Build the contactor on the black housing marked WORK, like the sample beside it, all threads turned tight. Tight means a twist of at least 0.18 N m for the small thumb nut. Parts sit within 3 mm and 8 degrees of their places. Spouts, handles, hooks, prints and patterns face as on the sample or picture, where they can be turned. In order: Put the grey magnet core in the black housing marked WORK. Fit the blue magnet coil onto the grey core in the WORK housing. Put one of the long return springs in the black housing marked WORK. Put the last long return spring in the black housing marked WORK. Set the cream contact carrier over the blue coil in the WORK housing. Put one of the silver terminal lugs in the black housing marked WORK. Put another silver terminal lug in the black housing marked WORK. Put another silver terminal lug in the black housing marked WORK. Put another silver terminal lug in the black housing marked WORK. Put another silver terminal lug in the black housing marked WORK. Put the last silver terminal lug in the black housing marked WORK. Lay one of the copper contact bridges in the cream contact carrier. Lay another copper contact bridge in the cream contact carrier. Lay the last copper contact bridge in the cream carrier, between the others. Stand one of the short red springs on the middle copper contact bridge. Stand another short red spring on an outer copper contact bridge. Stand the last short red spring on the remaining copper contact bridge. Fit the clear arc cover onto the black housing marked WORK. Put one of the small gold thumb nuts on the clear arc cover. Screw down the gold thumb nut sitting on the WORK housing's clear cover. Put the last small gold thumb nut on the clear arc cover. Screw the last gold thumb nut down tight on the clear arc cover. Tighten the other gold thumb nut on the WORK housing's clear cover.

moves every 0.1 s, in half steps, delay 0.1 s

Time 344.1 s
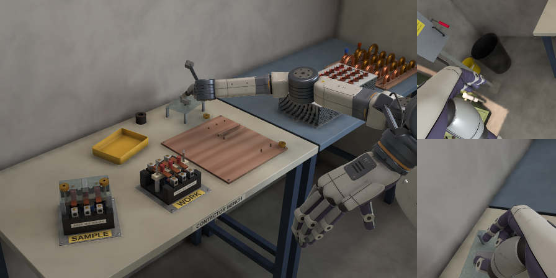C531 R487708675436561547557497582015t515526624i515568625m506544574r490540566l479539559e583669616 L555630400500600500599500517096t515512623i521394624m504394625r487393622l472396602e636633373

hold
R499516499t500504500i500496500
R499530499499502499500t500505499i500496499m500500499
R500536500t500504500i500496500m499500500
R501530501t501505499i501495499m500500499r500500499
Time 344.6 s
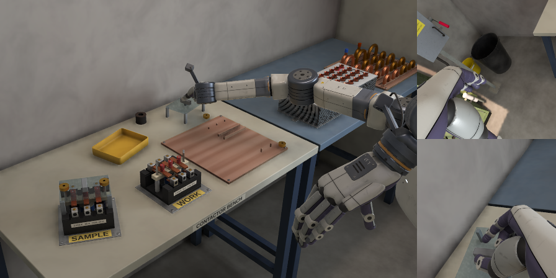C531 R487711674437562547558497582009t515530624i515564625m506544574r490540566l478539559e582670616 L555630400500600500599500517096t515512623i521394624m504394625r487393622l472396602e636633373

R503518500t500500501i500499500m500500501r500501500
Rt500505499i500495499m500500499r500500499
R500500500t501510497i501490497m500500497r500500497l501501498
Rt500504500i500498501m500500501r500500501l501500500
Rt500501500i500501500m500500501r500500501
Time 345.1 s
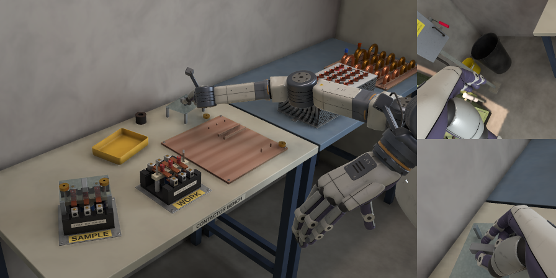C531 R487714675437562547558497581002t515534623i516559624m506544572r490540564l479539558e582672615 L555630400500600500599500517096t515512623i521394624m504394625r487393622l472396602e636633373

Rt501506498i501494498m500500499r500501500l500500499
Rt501513496i502487495m500500497r500500497l500500497
Rt501514495i502486495m500500497
R499490499500498500500t501514495i502486495m500500497r500500497l501500497
R500482500500494500500m500500497r500500497
R501478504499480499500m500500497l501501498
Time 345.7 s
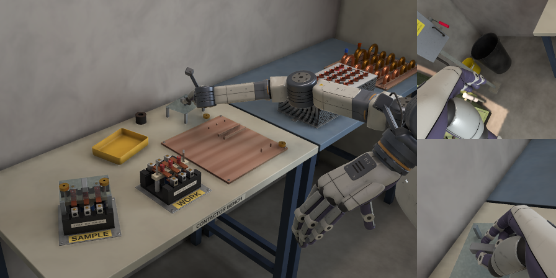C531 R487714674437562547558497582001t515535623i516559624m506544570r490540562l479539556e582672615 L555630400500600500599500517096t515512623i521394624m504394625r487393622l472396602e636633373

R504484507499468499500m500500497r500500497l500500498
R505496509499458499500e562486557
R506506506500458500500m500500497r500501497l500500498e561490550
R503508503501466501500e547496535
R501506501501478501500t502514496m500500497r499501498l500501499e531496521
